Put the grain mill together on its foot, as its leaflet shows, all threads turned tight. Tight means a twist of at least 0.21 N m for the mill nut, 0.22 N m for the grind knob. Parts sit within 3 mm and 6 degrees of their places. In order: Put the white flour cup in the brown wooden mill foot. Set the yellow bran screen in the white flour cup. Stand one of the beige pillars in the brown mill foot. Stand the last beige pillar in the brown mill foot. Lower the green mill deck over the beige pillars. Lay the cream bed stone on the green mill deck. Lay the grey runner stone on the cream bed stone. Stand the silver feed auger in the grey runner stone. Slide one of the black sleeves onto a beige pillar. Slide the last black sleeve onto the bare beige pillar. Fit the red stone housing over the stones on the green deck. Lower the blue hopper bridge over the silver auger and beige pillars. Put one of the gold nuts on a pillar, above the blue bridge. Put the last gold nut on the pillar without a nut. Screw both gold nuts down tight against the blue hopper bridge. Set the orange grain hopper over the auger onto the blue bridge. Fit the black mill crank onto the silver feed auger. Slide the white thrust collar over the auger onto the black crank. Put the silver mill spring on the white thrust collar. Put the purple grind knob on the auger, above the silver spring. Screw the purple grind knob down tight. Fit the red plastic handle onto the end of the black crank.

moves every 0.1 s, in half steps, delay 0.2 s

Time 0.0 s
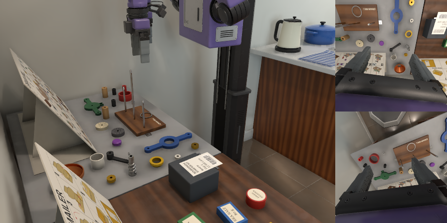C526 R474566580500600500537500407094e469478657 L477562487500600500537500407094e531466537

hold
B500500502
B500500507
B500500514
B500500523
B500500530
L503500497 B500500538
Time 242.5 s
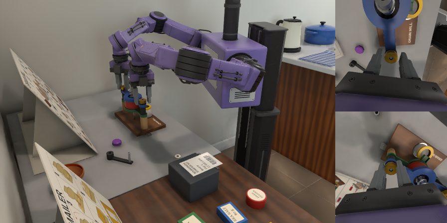C526 R447616557500600500595500469027e485553631 L473617517500600500595500530042e518555446

L501500502500382500500e512458512
L501500502500368500500
L500500500502364499500
L497500499501364502500e516452521
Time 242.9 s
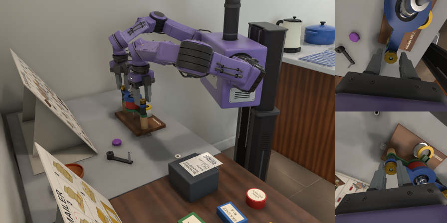C526 R447616557500600500595500469027e485553631 L474617517500600500571500570042e519551447

L498500501501364502500
L500500500500364500500
L500498500502364499500
L500498500502362499500e519448533
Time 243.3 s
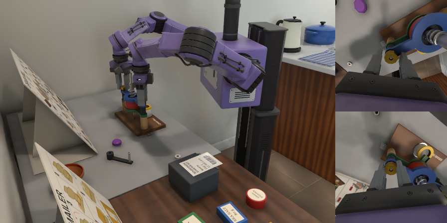C526 R447616557500600500595500469027e485553631 L473617517499600500501500600042e521543450

L500498500502364499500
L500500500500364500500
L500500500500364500500
L500500500500364500500e522452551
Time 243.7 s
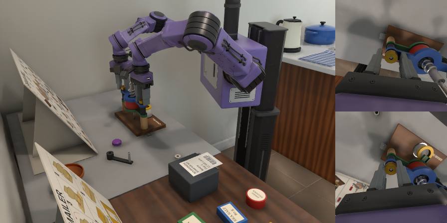C526 R447616557500600500595500469027e485553631 L473617517500600500430500571042e525534456

L500500500502364499500
L499500498502370499460
L499500498500406500460
L500498500500450500470
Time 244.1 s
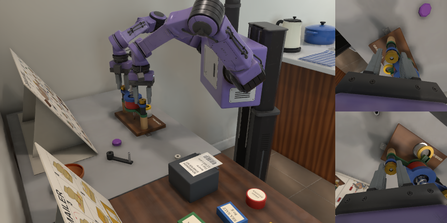C526 R447616557500600500595500469027e485553631 L474617517500600500400500501042e528526464

hold
L500500500500506500500
L502500499500550500500
L502500499500594500500
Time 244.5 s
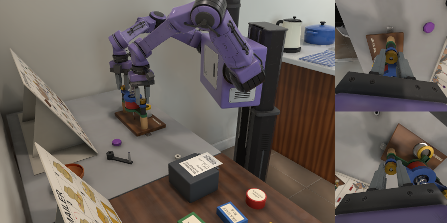C526 R447616557500600500595500469027e485553631 L473617517500600500405500470029e531522470

L500498500500616500500e476542445
L501498502498612501500
L501500502498602501500
L501498502498596501500
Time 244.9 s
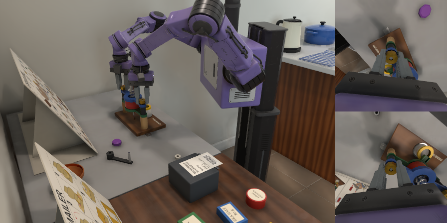C526 R447616557500600500595500469027e485553631 L473617517500600500401500517028e529525465

L501498502500594500500e484540463
L501498502500594500500
L501498502500594500500
L501498502500594500500
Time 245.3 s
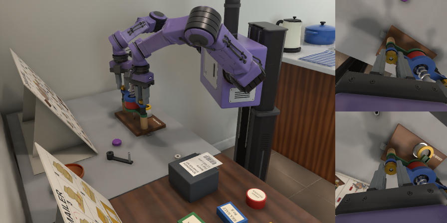C526 R447616557500600500595500469027e485553631 L473617517499600500425500566028e526531458

L501498502500594500500
L502498499500594500500e485538476
L502498499498594501500
L502498499498594501500
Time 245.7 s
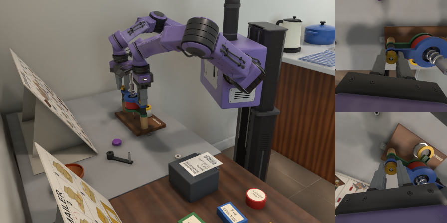C526 R447616557500600500595500469027e485553631 L473617517500600500470500595028e523538454

L502498499498594501500
L502498499498594501500e488538483
L502498499498596501500
L502498499498592501500
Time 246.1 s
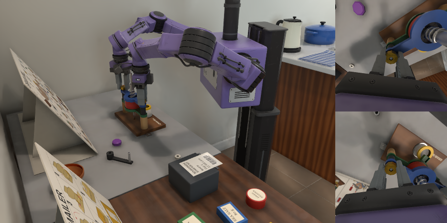C526 R447616557500600500595500469027e485553631 L473617517499600500523500597028e521543450

R500500500500500500500 L500500500500476500500
hold
hold
hold
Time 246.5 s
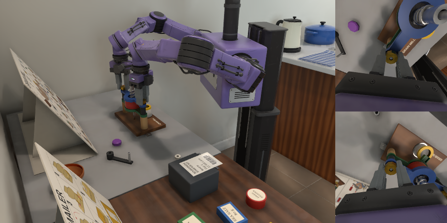C526 R447616557500600500595500469027e485553631 L473617517499600500548500588028e520548448

hold
L500500500500514500500
L500500500500532500500
L500500500500548500500
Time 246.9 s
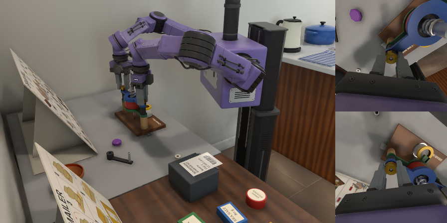C526 R447616557500600500595500469027e485553631 L473617517499600500533500594028e521545449

L500500500500550500500
L500500500500536500500
hold
hold
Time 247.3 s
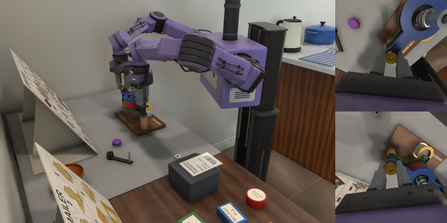C526 R447616557500600500595500469027e485553631 L473617517499600500554500584028e520547448

hold
L502500499500504500500
hold
R500500500500500500515 L500500500500504500515
hold
R502486499 L500488500
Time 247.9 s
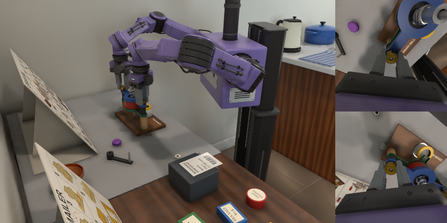C526 R447616557500600500595500469027e485553631 L473617517499600500557500582028e520548448

R502464499 L500464500
R503448518500494500500 L494444485500488500500e515482495
R510448552500484500500 L483434460500468500500
R515464590500472500494e531502582 L465436430500444500494
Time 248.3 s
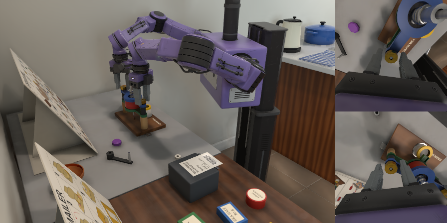C526 R447615557500600500595500469042e485552631 L473615517499600500559500581043e521547448

R519484616500462500500e539520605 L453446407500426500500
R518518618500456500500e538544608 L446458395499416498492
R517558604500452500500 L443466387499412498500
R513596580502452499497 L441474384500412500496
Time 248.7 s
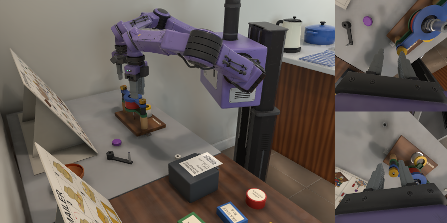C526 R449608568500600500598500482036e490551642 L469605508499600500537500593037e526543445

R508618560502452499500 L441480384500410500500
R506622545502456499500 L440488382498410501497
R508616538500460500500e509564531 L440494382498410501500
R506598530500468500500 L441502384498412501497
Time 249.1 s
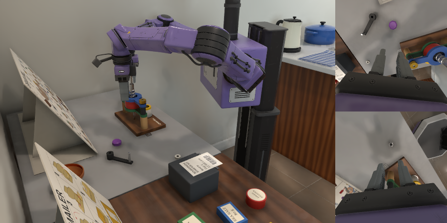C526 R452620583500600500600500509033e494561655 L459600489500600500487499599029e530541443

R504580520500480500500 L442512386500412500500e485512505
R502554510500490500500 L445524389500410500500e476518506
L447538392500410500500
L449550398498410501500
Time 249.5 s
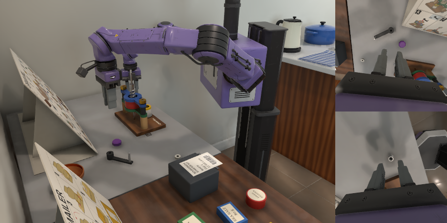C526 R453637589500600500596500528033e496570659 L449599470500600500439500580023e529541444

R500502500 L452564405498412501500
L455576411498410501497
L456586412498410501500
L458588418500414500500
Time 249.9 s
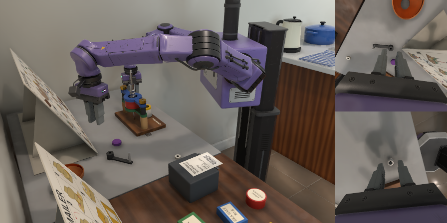C526 R453641589500600500595500530033e496572660 L441606453500600500408500539023e524545445

L460584423498420501500
L468576440498436501500
L479566461498458501500
L488550481498478501500
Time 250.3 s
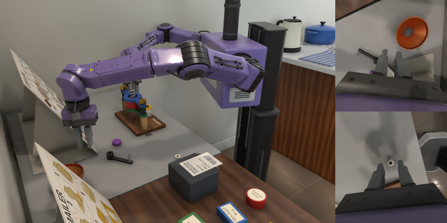C526 R453641589500600500595500530033e496572660 L434620439501600500400501490020e516554449

L495530493
hold
hold
hold
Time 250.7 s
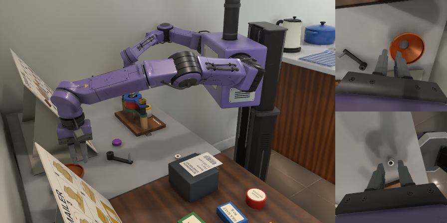C526 R453641589500600500595500530033e496572660 L431629434501600500404500471020e512561451

hold
L504522500501500502500
L508542499501498502500
L507554497
L505548496
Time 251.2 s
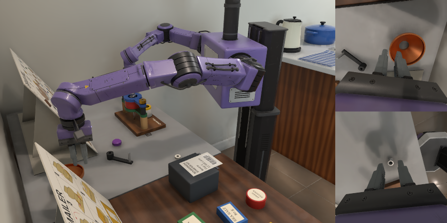C526 R453641589500600500595500530033e496572660 L431630434500600500404500471020e512561451

L501530497
hold
hold
L500500500500500500480
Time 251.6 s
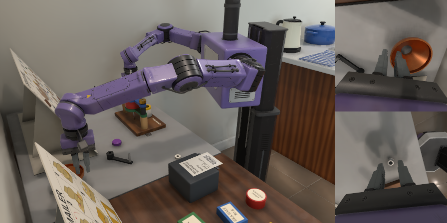C526 R453641589500600500595500530033e496572660 L432638433500600500405500470020e512563449

hold
hold
hold
hold
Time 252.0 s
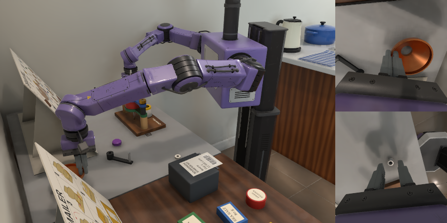C526 R453641589500600500595500530033e496572660 L432638433500600500405500470006e512563449

hold
L501476502
L502450506502502499500e511480495
L512420519500512500500e525454487
L524402535500524500500e538440482
L536392552500536500500
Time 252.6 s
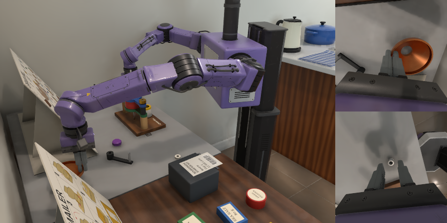C526 R452641589500600500595500530033e496572660 L432634434500600500404500471006e512562449

L541388561500542500500
L546390565500544500500
L546390567502546499500
L546390567502546499500
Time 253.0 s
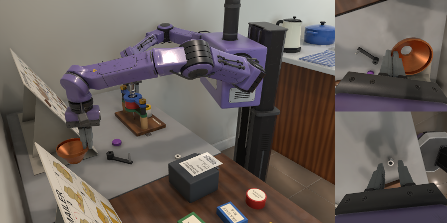C526 R453641589500600500595500530033e496572660 L437617441499600500401499490006e520551446

L546388567501546497500
L544390566499546498500
L545390568499546498500
L545392570500546500500e534462507
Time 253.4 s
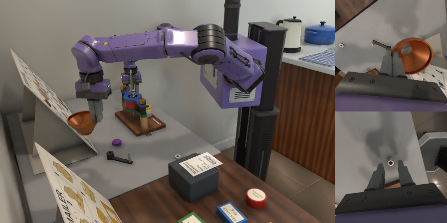C526 R453641589500600500595500530033e496572660 L445599452500600500401500516006e528541445

L547394573500548500500
L548404582502548499500
L549416592502550499500
L549436608502550499500
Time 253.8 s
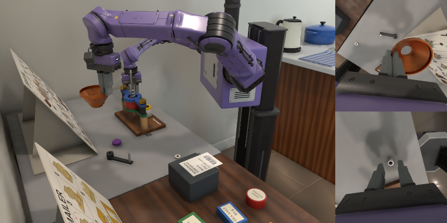C526 R453641589500600500595500530033e496572660 L452581464499600500409500541006e534534446

L548456616500550500500
L549474625500550500500
L547488628500548500500e499484522
L541496630500546500500e488486527
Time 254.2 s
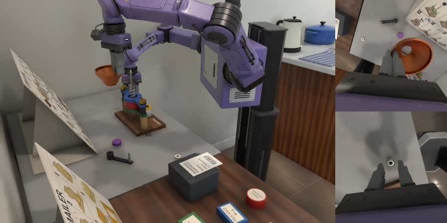C526 R453641589500600500595500530033e496572660 L460571481500600500424500565006e538528450

L535498631502546499500
L518500632502546499500
L502500630502546499500
L487500621502542499500
